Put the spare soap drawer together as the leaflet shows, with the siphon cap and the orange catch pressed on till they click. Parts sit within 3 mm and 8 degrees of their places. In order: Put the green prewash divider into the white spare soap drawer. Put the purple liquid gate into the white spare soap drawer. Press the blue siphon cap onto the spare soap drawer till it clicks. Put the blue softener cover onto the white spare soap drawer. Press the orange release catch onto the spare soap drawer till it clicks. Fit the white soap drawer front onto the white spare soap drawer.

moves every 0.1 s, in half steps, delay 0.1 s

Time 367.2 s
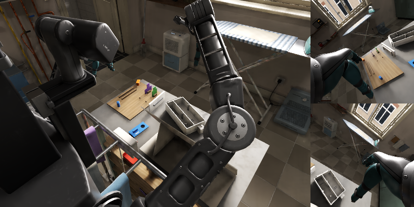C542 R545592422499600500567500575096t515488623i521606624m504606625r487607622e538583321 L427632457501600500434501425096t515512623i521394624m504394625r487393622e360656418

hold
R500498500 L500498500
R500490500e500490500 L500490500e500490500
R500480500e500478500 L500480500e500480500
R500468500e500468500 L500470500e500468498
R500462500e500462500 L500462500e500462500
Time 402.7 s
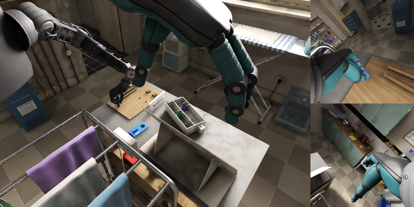C542 R507532297500600501593500464096t515488623i521606624m504606625r487607622e410523268 L435687461497600498595504532004t515467624i516439625m507456574r490460566e390596491

L500468500t502480493i503519493m500500497
L502452500i503518493m500500497r500500497
L506438497500498500500m500500497r500500497
L515430492500494500500m500500497
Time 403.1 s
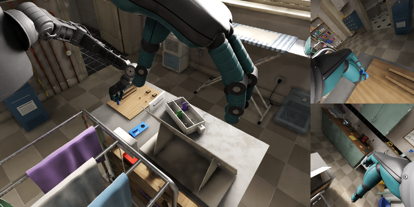C542 R507532297500600501593500464096t515488623i521606624m504606625r487607622e410523268 L436680461497600499595503532002t515465623i516441625m507456571r490460562e388592493

L535438483500482500500t502481493i503519492m500500497r500499497
L558452472500470500500t503478491i504522490m500500497
L588472460500456500500t503476490i505524489m500500497r500499497e559504496
L607486454500446500500m500500497r500499498e576508490
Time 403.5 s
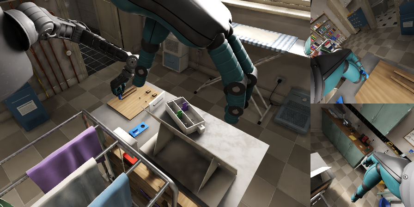C542 R507533297500600501593500464096t515488623i521606624m504606625r487607622e410523268 L444668457498600498588503547001t515465623i518441625m507456567r490459558e393592493

L620494452500440500500t504475490i503525489m500500497r500499498
L620500446500438500500i505524489m500499498r500499499
L621502444500438498500
L623502444500436498500
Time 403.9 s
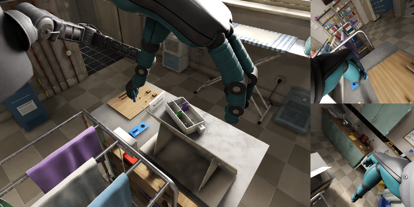C542 R507532297500600500593500463096t515488623i521606624m504606625r487607622e410523269 L469667447497600498561504579001t515465624i516441625m507455563r490458556e408598487

L623502444500436498500e552550443
L623502444500436498500e553548437
L623502444500436498500
L625502444500436498500
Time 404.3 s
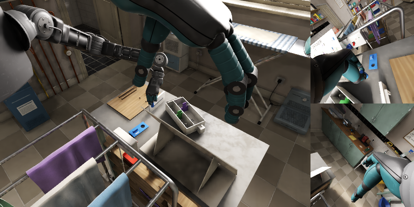C542 R507532297500600500593500463096t515488623i521606624m504606625r487607622e410523268 L494667435499600497520503598001t515465624i516441625m507455563r490458556e419607474

L625502444500436498500
L623504444500438498500
L610514450500444498500
L593524456501452496500
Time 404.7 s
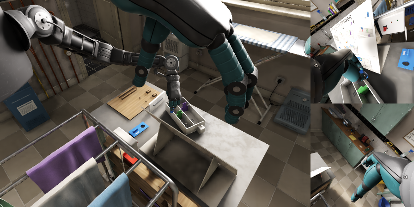C542 R507532297500600500593500463096t515488623i521606624m504606625r487607622e410523268 L520667424500600496476504597001t515465624i516441625m507455563r490458556e432610461

L567536469501464496500
L543542480502476498500
L521540491
L506530497
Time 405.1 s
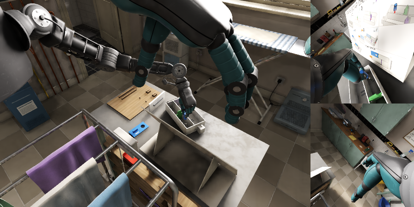C542 R507532297500600500593500463096t515488623i521606624m504606625r487607622e410523268 L532674418501600496455504589001t515465624i516441625m507455563r490458556e437611452

L500518500500500498500
hold
L500502500500500498500
hold
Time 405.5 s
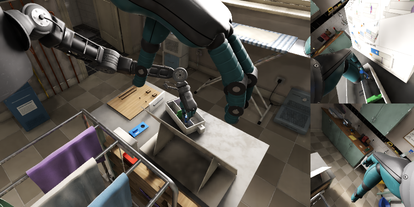C542 R507532297500600501593500464096t515488623i521606624m504606625r487607622e410523268 L533677418501600496455504589001t515465624i516441625m507455563r490458556e437612452

hold
L500504500500500502500
L500508500
L500510498497500504500
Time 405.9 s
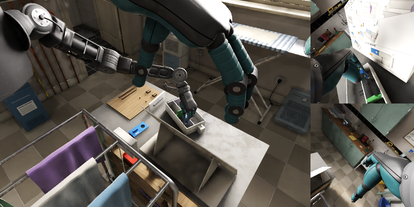C542 R507532297500600501593500464096t515488623i521606624m504606625r487607622e410523268 L533677418501600497455504589001t515465624i516441625m507455563r490458556e438612451

L500512500
L502510500498500502500
L500512500
L500512500
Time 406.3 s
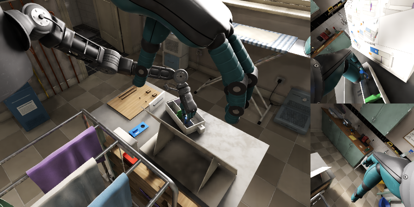C542 R507532297500600501593500463096t515488623i521606624m504606625r487607622e410523268 L533680418500600495455504589001t515465624i516441625m507455563r490458556e439611449

L500512500
L500512500
L500512500
L500512500
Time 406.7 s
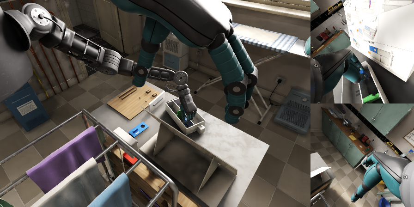C542 R507532297500600501593500463096t515488623i521606624m504606625r487607622e410523268 L533682418499600495455504589001t515465624i516441625m507455563r490458556e439612448

L500510500
L500512500
L500512500
L500512500
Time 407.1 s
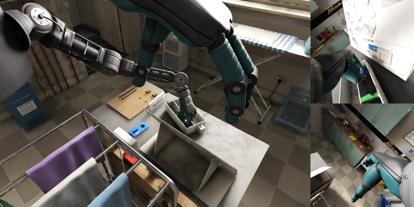C542 R507532297500600501593500464096t515488623i521606624m504606625r487607622e410523268 L533685418500600495455504589001t515465624i516441625m507455563r490458556e440611447

L500512500
L500512500
L500512500
L500512500
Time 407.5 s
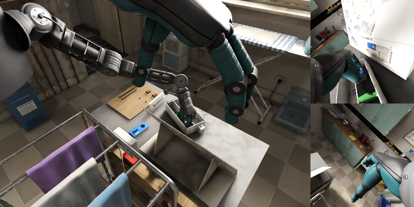C542 R507532297500600501593500464096t515488623i521606624m504606625r487607622e410523268 L533687418499600495455504589001t515465624i516441625m507455563r490458556e441611446

L498514500
L498518502
hold
hold
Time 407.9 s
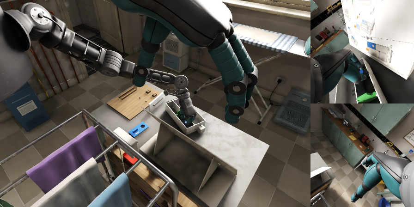C542 R507532297500600501593500464096t515488623i521606624m504606625r487607622e410523268 L533688418500600495455505589000t516464624i516442624m507455563r490458556e442611445

hold
L496500499
L496492499
L496492499
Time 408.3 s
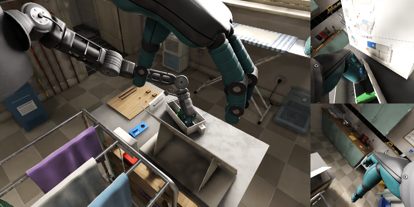C542 R507533297500600501593500463096t515488623i521606624m504606625r487607622e410523268 L533688418500600495455504589000t516464624i516442624m507455563r490458556e441611445

Lt502482493i503516494m500500499r500499499
Lt501490497i501508498
hold
L502498500t501487496i502512496
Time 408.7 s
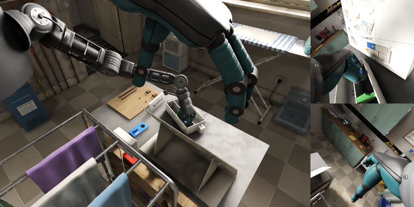C542 R507532297500600501593500463096t515488623i521606624m504606625r487607622e410523268 L533687417499600495455504589002t516465624i516441625m507455562r490457555e441612446

Lt501490496i502510496
Lt501491497i501509497
L500500500t500497499i500503499
L500504500t500501500i500499500
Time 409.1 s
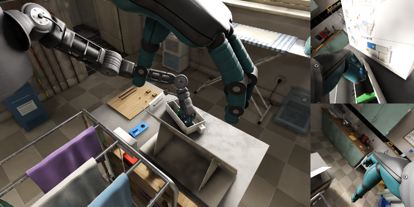C542 R507532297500600501593500464096t515488623i521606624m504606625r487607622e410523268 L533687417500600495455504589002t516465624i516441625m507455562r490457555e441611446

Lt500503500i500497500
Lt500505500i499495500
Lt499506500i499493500m500501505r500502504
Li499496500m500501504r500501505
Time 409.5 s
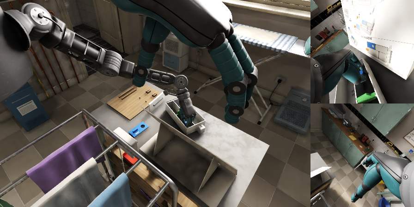C542 R507532297500600501593500464096t515488623i521606624m504606625r487607622e410523268 L533687417500600495455504589010t516470624i515436625m507455563r490457556e441611445

Lm499501508r500501505
Lm499500505r500501506
hold
L500498500m500500502r500501504
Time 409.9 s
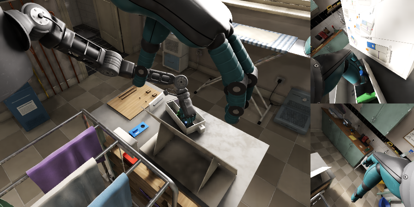C542 R507532297500600501593500464096t515488623i521606624m504606625r487607622e410523268 L533688418500600495455504589013t515473624i515434625m506456570r490459564e441611445

L500490500m500500502
L500478502m500500502
L498458502m500500502
L494444503500498500500m500500502
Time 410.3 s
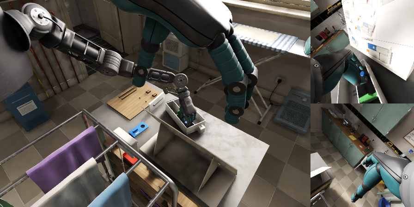C542 R507532297500600501593500464096t515488623i521606624m504606625r487607622e410523268 L533683418500600495454504589013t515473624i515434625m506457572r490459565e439612448

L476440511500496500500
L457446520498492500500
L425462528498488500500
L403480531498484500500
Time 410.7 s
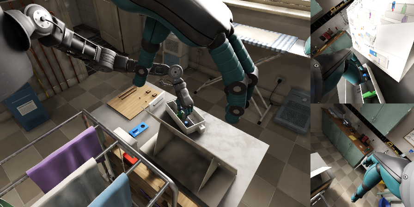C542 R507532297500600501593500464096t515488623i521606624m504606625r487607622e410523268 L524672421501600495449505586012t515473624i515434625m506457574r490459565e427614461

L383492528498482500500
L374498519498480498500
L368502504498478498500
L369504486498478498500
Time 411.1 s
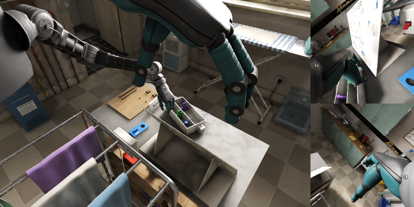C542 R507532297500600501593500464096t515488623i521606624m504606625r487607622e410523268 L499671426503600494438506578012t515473624i515434625m506457574r490459565e399614475

L373504466498478498500
L381504453498480498500
L396516449498482500500e390512467
L417528454500486500500
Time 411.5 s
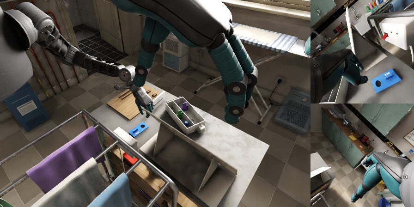C542 R507533297500600501593500464096t515488623i521606624m504606625r487607622e410523268 L474672418506600494427508567012t515473624i515434625m506457574r490459565e373615473

L444538466500490500500
L467542479500494500500
L485540490
L495532495
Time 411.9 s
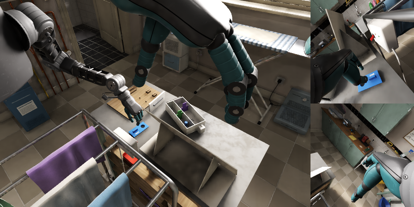C542 R507532297500600501593500463096t515488623i521606624m504606625r487607622e410523268 L466680412506600494423508563012t515473624i515434625m506457574r490459565e365617467

L500516500
hold
hold
L500506498
L500514498
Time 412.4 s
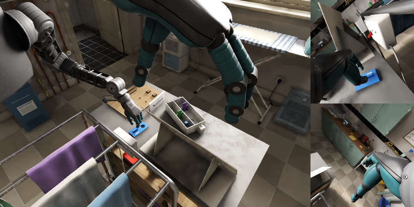C542 R507532297500600501593500464096t515488623i521606624m504606625r487607622e410523268 L466682412506600494423508564012t515473624i515434625m506457574r490459565e365618466

L500522498500498498500
L500528498
L500530498
L500528498
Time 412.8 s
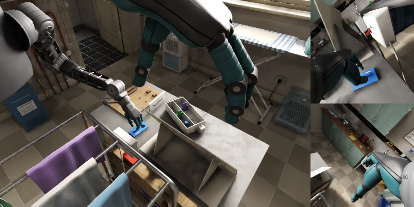C542 R507532297500600501593500464096t515488623i521606624m504606625r487607622e410523268 L466687412507600494423509563012t515473624i515434625m506457574r490459565e365619465

L500520500
L500514500
hold
L500502500
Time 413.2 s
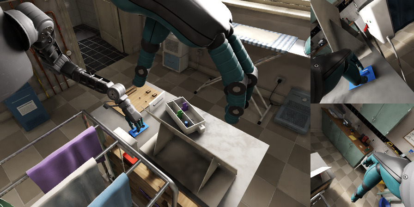C542 R507532297500600501593500463096t515488623i521606624m504606625r487607622e410523268 L466691412507600494423509563012t515473624i515434625m506457574r490459565e366619464

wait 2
Lt500496500i500503500
hold
Lt500496500i500504500
Lt500497500i500504500
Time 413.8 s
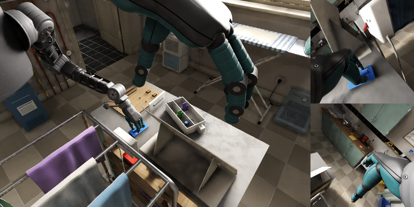C542 R507532297500600501593500464096t515488623i521606624m504606625r487607622e410523268 L466691412507600495423509563008t515470624i515436625m506457574r490459565e366619464

Lt500497500
Lt500497500i501504500
Lt500497500i501504500
Lt500497500
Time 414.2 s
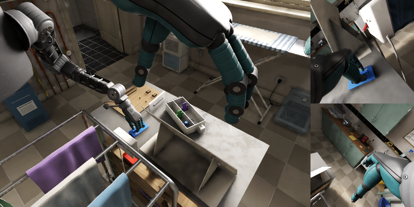C542 R507532297500600501593500464096t515488623i521606624m504606625r487607622e410523268 L466691412507600495423509563003t515466624i516440625m506457574r490459565e366619464

Lt500497500i500504500
Lt500496500i500504500
Lt499500500i500503500
Lt501491497i502509497m500500499
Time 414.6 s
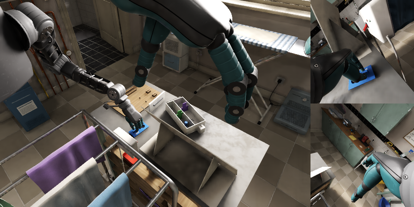C542 R507532297500600501593500464096t515488623i521606624m504606625r487607622e410523268 L466691412507600494423509563000t515464625i516443626m506457574r490459565e366619464

Lt502481492i503518491m500500497r500500497
Lt504473488i505525487
L500496500t503474488m500500497r500500497
L500490500m500500497r500500497
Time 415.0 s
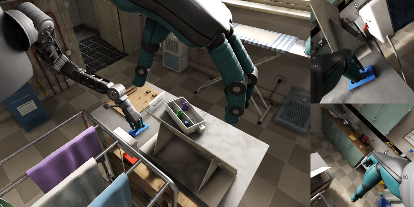C542 R507532297500600501593500464096t515488623i521606624m504606625r487607622e410523268 L466691412507600495423509563000t515462624i516445625m506457571r490459563e366619464

L500478500m500500497
L500462500m500500497r500499497
L502446500e489494505
L502430502m500500497r500499497e489492505
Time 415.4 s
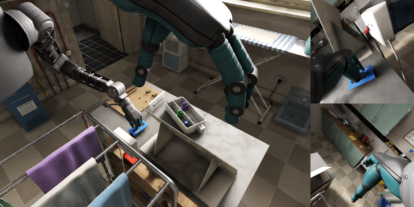C542 R507532297500600501593500464096t515488623i521606624m504606625r487607622e410523268 L466685412507600495423509563000t515462623i516445625m506456568r490459559e365618465

L509424509500496500500
L519428521500488500500m500500497r500499498
L539440540500480500500
L555452558500472500500
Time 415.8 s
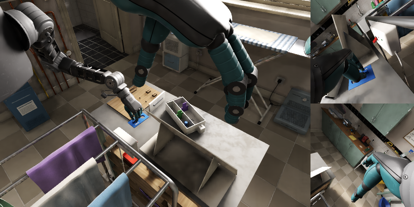C542 R507532297500600501593500464096t515488623i521606624m504606625r487607622e410523268 L469670415508600495419509558000t515462623i516445625m507456565r490458557e364617466

L573462573500462500500m500499498r500499499
L587470574500454500500
L598478564500448500500
L606486549500444500500
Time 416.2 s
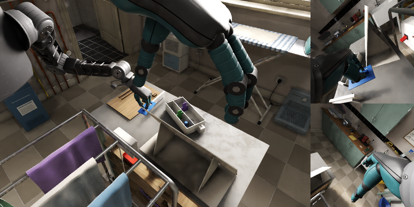C542 R507533297500600501593500463096t515488623i521606624m504606625r487607622e410523268 L484663430508600497406509534000t515462623i516445625m507455563r490457556e373623461

L613494530500440500500
L616500506500438500500
L616508478502440500500
L611514453502444500500e613516409
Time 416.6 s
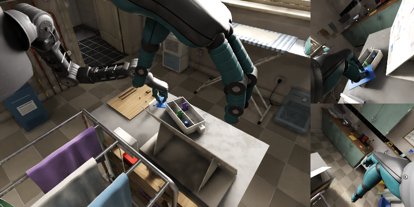C542 R507532297500600500593500463096t515488623i521606624m504606625r487607622e410523268 L508662435508600499401508491000t515462623i516445625m507455562r490457556e394632443

L602520433502448500500e612498433
L593526428502452498500e607486444
L578530430502460498500e593480454
L559532439502470498500e574480458
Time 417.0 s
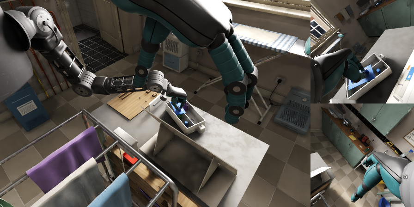C542 R507532297500600500593500463096t515488623i521606624m504606625r487607622e410523269 L528667422507600502410507457000t515462623i516445625m507455562r490457556e416630431

L540530459502480498500e549484466
L522526475500490498500e529488482
L508518489500496500500e512494498
hold
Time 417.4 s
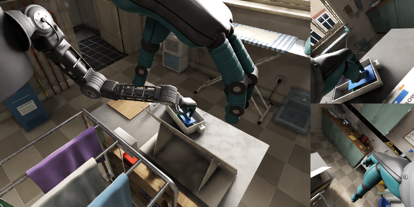C542 R507532297500600500593500464096t515488623i521606624m504606625r487607622e410523269 L536672414508600503416508446000t515462623i516445625m507455562r490457556e423628426

L500502500
hold
hold
L500502502
L500506502
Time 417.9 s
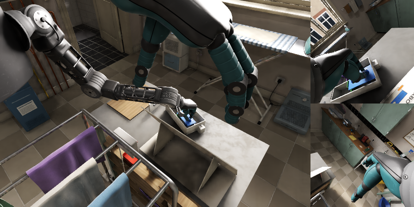C542 R507532297500600501593500463096t515488623i521606624m504606625r487607622e410523269 L536673414507600503416508446000t515462623i516445625m507455562r490457556e424628427

L499508504502500500500
L499510504502498500500
L499510504
L499510504
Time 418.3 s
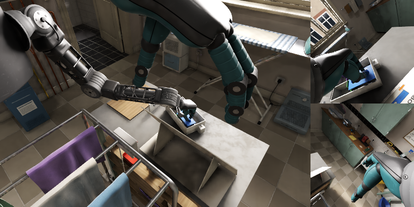C542 R507532297500600501593500464096t515488623i521606624m504606625r487607622e410523269 L536675415507600504417508445000t515462623i516445625m507455562r490457556e424628427

L499510504502500500500
L500512502
L500512500
L500512500
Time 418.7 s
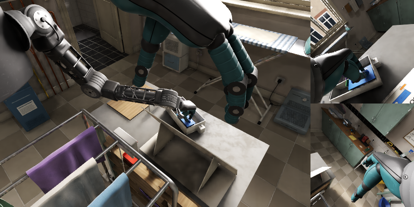C542 R507532297500600501593500464096t515488623i521606624m504606625r487607622e410523269 L536677415507600505417509445000t515462623i516445625m507455562r490457556e424628426

L500512500
L500512500
L498508500
L498500500
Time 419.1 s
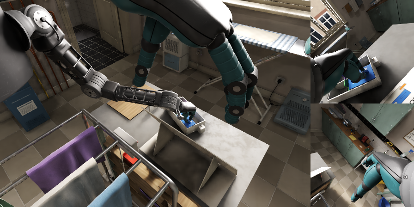C542 R507532297500600501593500464096t515488623i521606624m504606625r487607622e410523269 L536678415507600505417509445000t515462624i516446624m507455562r490457556e424628426

hold
hold
Lt505474488
hold
hold
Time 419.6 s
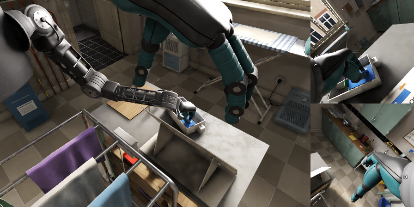C542 R507532297500600501593500463096t515488623i521606624m504606625r487607622e410523269 L536678415507600505417509445000t515462624i516446624m507455562r490457556e424628426

L500496500
L500492500
L500488500
L500488500
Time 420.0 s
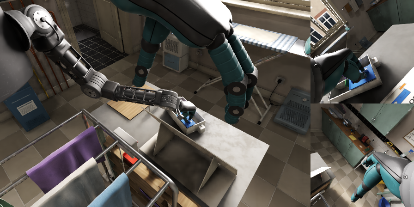C542 R507532297500600501593500464096t515488623i521606624m504606625r487607622e410523269 L536677415507600505417509445000t516462624i516446625m507455562r490457556e424628426

L500492500
hold
hold
L502500500500500502500
L502500500497502506500
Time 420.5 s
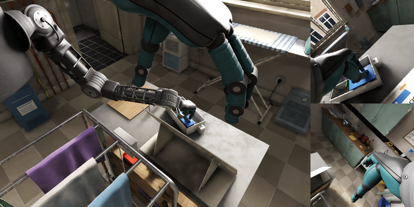C542 R507532297500600501593500464096t515488623i521606624m504606625r487607622e410523269 L535676415507600505417508445000t516462624i516446625m507455562r490457556e424628426

L502502502496502512500
L502504502497502510500
L502508500497502506500
L498512500499502504500
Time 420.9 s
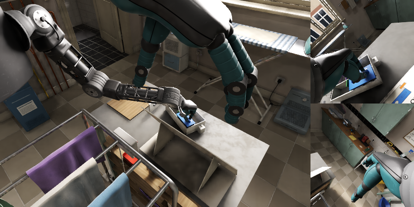C542 R507532297500600501593500464096t515488623i521606624m504606625r487607622e410523269 L536677415501600503416502446000t516462624i516446625m507455562r490457556e426626426

L500512500
L500510500
L500508498
hold
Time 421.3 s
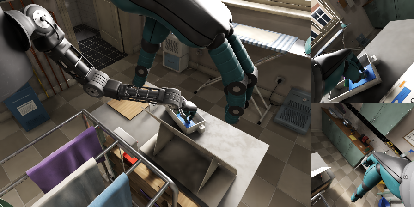C542 R507532297500600501593500464096t515488623i521606624m504606625r487607622e410523269 L536679415499600503415501447000t516462624i516446625m507455562r490457556e426626426

L500502500
hold
Lt503479491i504519491
L500500500t501492497i501508497
Lt500501500i500499500
Lt500503500i500497500
Lt500504500i499495500
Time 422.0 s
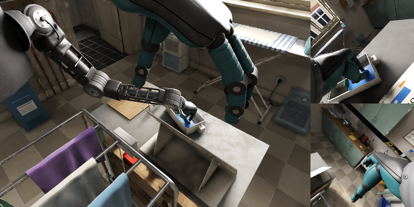C542 R507532297500600501593500464096t515488623i521606624m504606625r487607622e410523269 L536679415500600503415501447000t515465624i516444625m507455562r490457556e426626426

Lt500513500i499486500m500500502r500502504
Lm500501507r500501505
Lt500508500m500501505r500501505
L500498500m500501507r500501505
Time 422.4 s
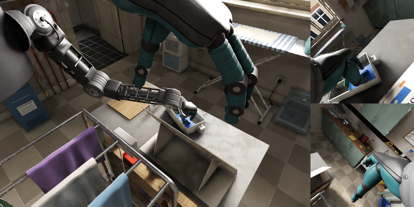C542 R507532297500600501593500463096t515488623i521606624m504606625r487607622e410523269 L536679415499600503415501447018t515476624i515430625m507456568r490458560e426626426

L500490500i500500501m500500506r500501505
L498480502r500501504
L490466515500502500500
L478458529498506500500
